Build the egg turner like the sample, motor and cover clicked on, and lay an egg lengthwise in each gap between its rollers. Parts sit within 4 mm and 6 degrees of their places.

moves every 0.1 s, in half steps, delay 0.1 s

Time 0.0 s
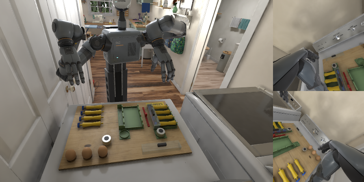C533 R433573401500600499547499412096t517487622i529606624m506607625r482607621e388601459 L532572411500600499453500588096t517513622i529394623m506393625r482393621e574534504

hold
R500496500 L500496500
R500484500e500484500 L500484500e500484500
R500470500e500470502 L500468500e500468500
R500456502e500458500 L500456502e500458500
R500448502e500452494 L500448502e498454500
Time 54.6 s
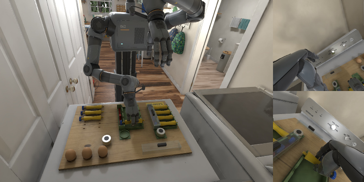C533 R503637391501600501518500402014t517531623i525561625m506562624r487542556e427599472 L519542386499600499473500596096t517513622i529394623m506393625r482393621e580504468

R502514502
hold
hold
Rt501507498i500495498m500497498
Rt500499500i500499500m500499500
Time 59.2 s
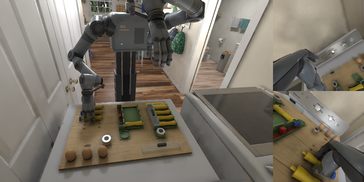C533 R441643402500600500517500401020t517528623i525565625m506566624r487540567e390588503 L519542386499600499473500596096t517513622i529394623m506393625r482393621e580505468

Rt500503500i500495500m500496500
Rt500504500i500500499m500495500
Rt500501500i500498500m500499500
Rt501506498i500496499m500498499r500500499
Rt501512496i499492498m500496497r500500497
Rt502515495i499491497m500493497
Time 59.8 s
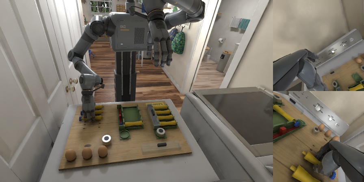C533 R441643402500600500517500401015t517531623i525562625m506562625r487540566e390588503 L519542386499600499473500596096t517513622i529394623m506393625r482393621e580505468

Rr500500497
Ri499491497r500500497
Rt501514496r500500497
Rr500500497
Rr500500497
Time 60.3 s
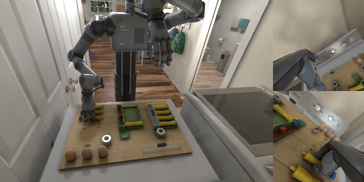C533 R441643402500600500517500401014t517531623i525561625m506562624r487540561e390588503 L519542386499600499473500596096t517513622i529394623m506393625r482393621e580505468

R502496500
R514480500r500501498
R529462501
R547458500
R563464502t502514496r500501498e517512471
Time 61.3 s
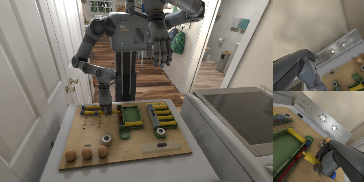C533 R469631402500600500518500402014t516531623i525561625m506562624r487542556e400595493 L519542386500600499473500596096t517513622i529394623m506393625r482393621e580504468

R602494502500498500500
R600502504
R596506502
R577514501e550508471
R557518503500498498500
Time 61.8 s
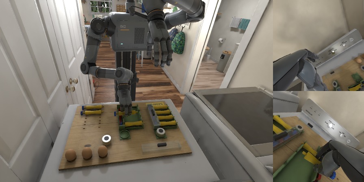C533 R493631402499600500518500402014t516531623i525561625m506562624r487542556e419601482 L519542386500600499473500596096t517513622i529394623m506393625r482393621e580504468

R529512501
hold
hold
hold
hold
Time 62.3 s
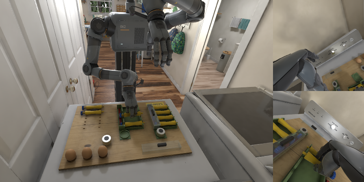C533 R500633402500600500519500402014t516531623i525561625m506562624r487542556e423601480 L519542386500600499473500596096t517513622i529394623m506393625r482393621e580505468

hold
R500504498498502500500
R500508498
R500518500
R500526500
R502528500
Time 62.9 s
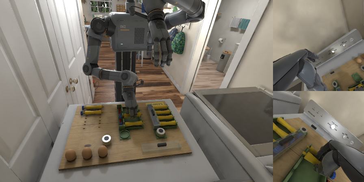C533 R500635402500600499518499402014t516531623i525561625m506562624r487542556e423601480 L519542386499600499473500596096t517513622i529394623m506393625r482393621e580505468

R502524500
R502516500
hold
hold
hold
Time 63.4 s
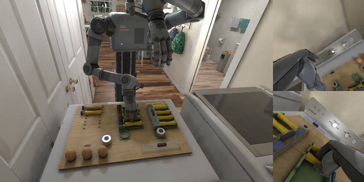C533 R501640402500600499518499402014t516531623i525561625m506561624r487542556e424602481 L519542386499600499473500596096t517513622i529394623m506393625r482393621e580505468

Rt502511497i499494498m500495498r500501500
Rt501504499i500498499m500498499r500501500
Rt500499500i500501500m500501500r500499500
Rt500499500i500501500r500499500
Rt500498500i500502500m500502500
Rt500498500i500502500m500503500
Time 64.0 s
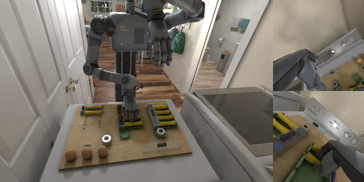C533 R501640402500600499518499402017t516529623i525563625m506563624r487542556e424602481 L519542386499600499473500596096t517513622i529394623m506393625r482393621e580505468

Rt500496500i500504500m500504500
Rt500497500
Rt500499500m500503500
Rm500503501
R496496501t500499500i500503500m500505501r500500502
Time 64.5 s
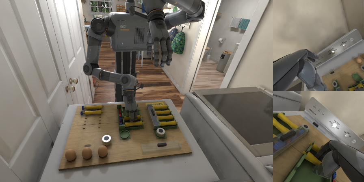C533 R501640402500600499518499402024t516526623i525567625m506565624r487542556e424602481 L519542386499600499473500596096t517513622i529394623m506393625r482393621e580505468

R480478503t500498500m500507501r500499505
R461460506r500498506
R435458513502502500500m500502500r500498506
R415466516t501499500m500499500r500500505
R406476518r500500504e427480538
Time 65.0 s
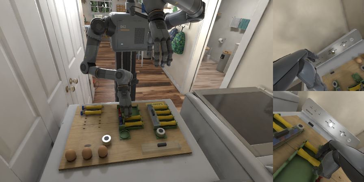C533 R493634403500600499517499402030t516525623i526570625m506572625r487540562e418601484 L519542386499600500473500596096t517513622i529394623m506393625r482393621e580505468

R404484518
R404492518500500502500
R406496518r500500501
R406500518
R406502518500502500500
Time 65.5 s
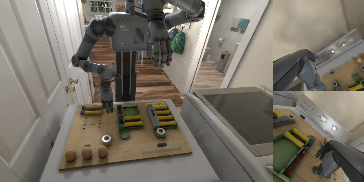C533 R464630409500600499517500402029t517524623i526570625m506570625r487540566e399594497 L519542386499600499473500596096t517513622i529394623m506393625r482393621e580504468

R404506518
R408512517
R425518514
R447522509
R472516505
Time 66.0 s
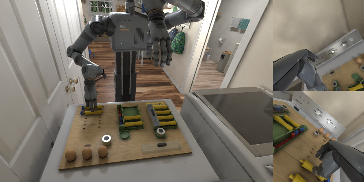C533 R441633413500600499517499401029t517524623i526570625m506570625r487540567e386584512 L518542386499600499473500596096t517513622i529394623m506393625r482393621e580504468

hold
R500500500
hold
R500502500
R500520502
R500536502502500500500
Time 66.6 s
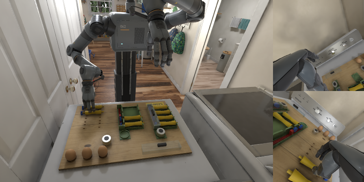C533 R439634414500600499517500401029t517524623i526570625m506570625r487540567e385582514 L519542386499600499473500596096t517513622i529394623m506393625r482393621e580504468

R500542502
R502536500
R502522502
hold
hold
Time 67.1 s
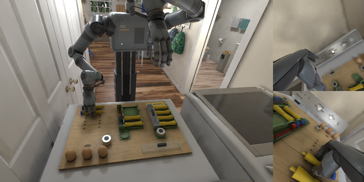C533 R439643414500600500517500401029t517524623i526570625m506570625r487540567e388585514 L519542386499600499473500596096t517513622i529394623m506393625r482393621e580504468

Rt500502500i500497500m500497500
Rt500504500i500495500m500495500
Rm500495500
Rt500503500i500495500m500495500
Rt500503500i500495500m500495500
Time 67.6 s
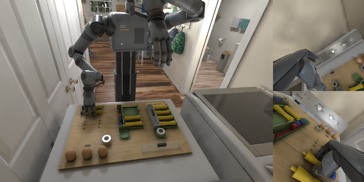C533 R439643414500600500517500401022t517527623i525566625m506566625r487540567e388585514 L519542386499600499473500596096t517513622i529394623m506393625r482393621e580504468

Ri500495500m500495500
Rt500503500i499495500m500495500
Rt499500500i500498499m500499499
Rt500506498i500496498m500497498r500500499
Rt501512497i500494498m500495497r500500497
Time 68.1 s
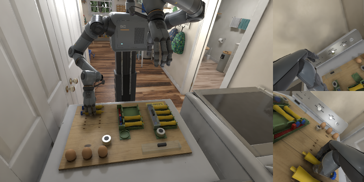C533 R439643414500600500517500401016t517529624i525561625m506561625r487540567e388585514 L519542386499600499473500596096t517513622i529394623m506393625r482393621e580504468

Rt502516495i499493497m500493497
Rt502514496i499493498r500500497
Rt502514496i499492497r500500497
Rr500500497
Rr500500497
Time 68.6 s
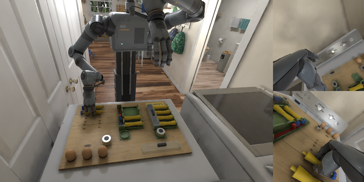C533 R439643414500600500517500401014t517531623i525561624m506561624r487540563e388585514 L519542386499600499473500596096t517513622i529394623m506393625r482393621e580504468

R502496500i499492498r500500497e495496495
R512478500
R526462500r500501498
R546458498
R565464499
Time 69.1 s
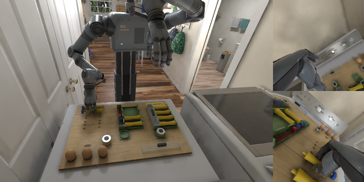C533 R442639414500600500517500401014t517530623i525561625m506561624r487540559e387585513 L518542386500600499473500596096t517513622i529394623m506393625r482393621e580504468

R583470500r500501498
R593476501
R599482500500498500500
R600486502
R600490502e559534450
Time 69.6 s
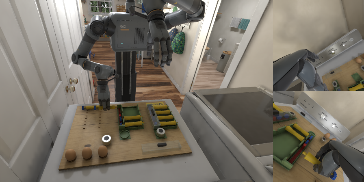C533 R461632414500600500517500401014t517530623i525561625m506561624r487542557e398594503 L519542386500600499473500596096t517513622i529394623m506393625r482393621e580504468

R600494502e563530451
R600500502e568526456
R597506500e569520462
R579514501500498500500e556514471
R557518503
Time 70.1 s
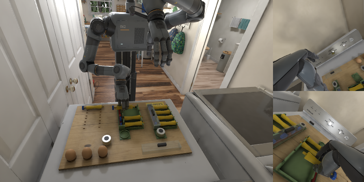C533 R491631414500600500517500401014t517530623i525561625m506561624r487542556e415602491 L519542386500600499473500596096t517513622i529394623m506393625r482393621e580504468

R529514501
hold
hold
hold
hold
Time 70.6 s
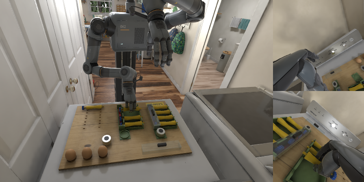C533 R499634414500600500518500402014t517530623i525561625m506561624r487542556e421603489 L519542386500600499473500596096t517513622i529394623m506393625r482393621e580504468

hold
R500502500500500498500
R500506498497498496500
R498516498
R498526500
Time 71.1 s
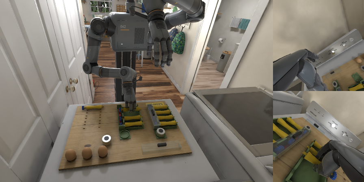C533 R499634414501600500519499402014t517530623i525561625m506561624r487542556e420603489 L519542386499600499473500596096t517513622i529394623m506393625r482393621e580505468

R500528502
R504524501
R502514502
hold
R500500500
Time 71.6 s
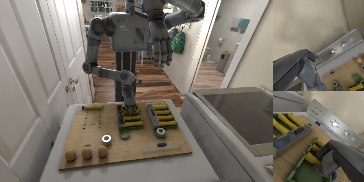C533 R499640414501600499519499402014t517530623i525561625m506561624r487542556e420603491 L519542386499600499473500596096t517513622i529394623m506393625r482393621e580505468

hold
Rt501511497i499494498m500496499r500501500
Rt500504499i500498499m500498499
Rt500499500i500501500m500501500r500499500
Rt500499500i500501500m500501500r500499500
Rt500498500i500502500m500502500
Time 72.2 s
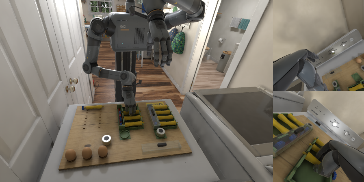C533 R499640414501600499519499402016t517529623i525562625m506561624r486542556e420603491 L519542386499600499473500596096t517513622i529394623m506393625r482393621e580505468

Rt500498500i500502500m500502500
Rt500496500i500504500m500504500
Rt500498500i500504500m500504500r500500501
Rt501500500
Rt500501500m500503500
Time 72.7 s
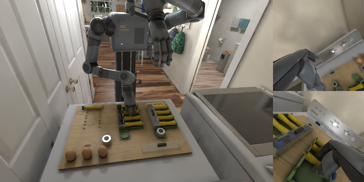C533 R499640414501600499519499402023t517526623i525566625m506565624r487542557e420603491 L519542386499600499473500596096t517513622i529394623m506393625r482393621e580505468

R496496501t500499500i500503500m500505500r500500501
R480478503498500500500t500498500i500503500m500506500r500499505
R459460507496500499500m500506501r500498506
R436458515494502499500m500502501r500499506
R416466520492502499500t500499500m500499500r500500505
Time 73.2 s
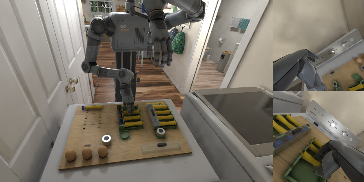C533 R494636414502600498519497402029t517525623i526570625m506571624r487540561e416602493 L519542386499600500473500596096t517513622i529394623m506393625r482393621e580505468

R406476520492500499500e419466552
R404486520494500499500m500499500e418456554
R404492520494502499500r500500501e425452561
R404496520494502499500e430446566
R404498520494502499500
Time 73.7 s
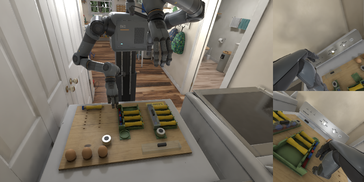C533 R470630420503600490518490402030t517524623i526570625m506570625r487540566e396592507 L518542386499600499473500596096t517513622i529394623m506393625r482393621e580504468

R404502520494500499500
R404508522492500499500
R408512521492502499500
R426518516492502499500
R449522510492502499500
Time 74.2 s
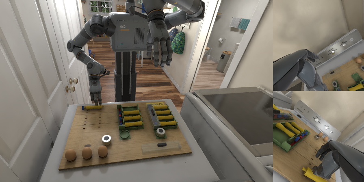C533 R444631425504599484517483403030t517524623i526570625m506570625r487540567e383575527 L519542386499600499473500596096t517513622i529394623m506393625r482393621e580505468

R472516505494502501500
hold
hold
R500502500
R500504502
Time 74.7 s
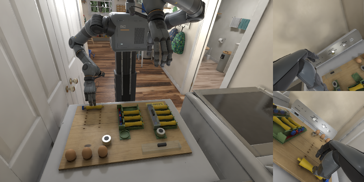C533 R437634426504598480516479404030t517524623i526570625m506570625r487540567e383572533 L519542386499600499473500596096t517513622i529394623m506393625r482393621e580505468

R500520502
R498538502500498500500
R500542502e514516502
R500538500e514516502
R500522500e510510500
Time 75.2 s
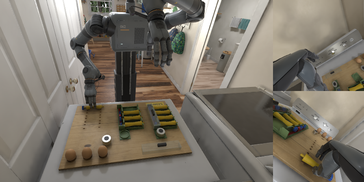C533 R437641427504598480517480404030t517524623i526570625m506570625r487540567e386575534 L519542386499600499473500596096t517513622i529394623m506393625r482393621e580505468

Re502502500
R500504502
Rt500501501i500497500m500497500
Rt500503501i499495500m500495500
Ri499495500m500495500
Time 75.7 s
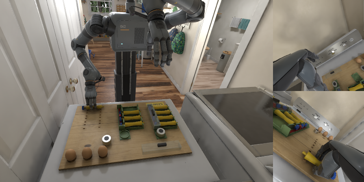C533 R437643427504598480517479404028t516525623i526569625m506570625r487540567e387576534 L519542386500600499473500596096t517513622i529394623m506393625r482393621e580504468

Rt501504500i499494500m500495500
Rt501505500i499494500m500495500
Rt501506500i499494500m500495500
Ri500500499m500499500
hold
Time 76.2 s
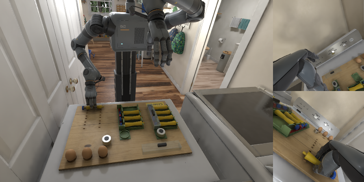C533 R437643426504598480517479404017t517529624i525562625m506563625r487540567e387576534 L519542386499600499473500596096t517513622i529394623m506393625r482393621e580505468

Rt501507498i500495499m500497499
Rt501512496i499490498m500493497r500500497
Rt502516495i499488497m500490496
Rr500500497
Rr500500497
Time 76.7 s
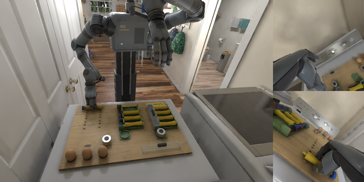C533 R437643426504598480517479404014t517531623i525562625m506562625r487540564e387576534 L519542386499600499473500596096t517513622i529394623m506393625r482393621e580505468

Rr500500497
Rr500500497
R500498500
R510482500r500500497
R528462499504500501500
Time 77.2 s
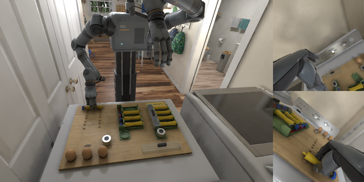C533 R437643426504598480517479404014t517531624i525561625m506561624r487540560e387576534 L519542386499600499473500596096t517513622i529394623m506393625r482393621e580504468

R552452497507500503500
R575452498509500503500m500493497r500501499
R589460498508500501500e515542445
R597468498508498501500
R597476498506498501500r500501499
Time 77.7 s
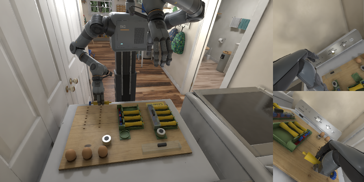C533 R452633426503599485517485403014t517531624i525561625m506561624r487541558e387581525 L519542386500600499473500596096t517513622i529394623m506393625r482393621e580504468

R599480498506498501500
R601488500508500501500
R601494500509500503500
R601502498509498503500e577546439
R597512496508498501500e574534445
